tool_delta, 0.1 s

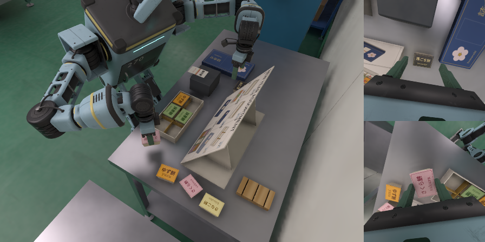R -123 735 484, 2 100 -1, -19 2 98, 51. L 260 713 829, 1 100 1, 54 -1 84, 80. Base. Camera 1677, 0 80 60, 100 0 0

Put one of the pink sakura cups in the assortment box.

R476542501499500459494 L500500500 B500500500
